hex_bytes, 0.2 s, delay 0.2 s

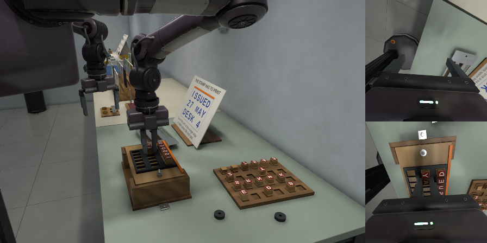R -102 353 707, 0 100 0, 95 0 32, 17. L -310 312 959, 0 100 0, 82 0 57, 110. Base. Camera 1203, 0 36 93, 100 1 0

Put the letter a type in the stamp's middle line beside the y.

800800800800800800BF8800800800800800800000800800800
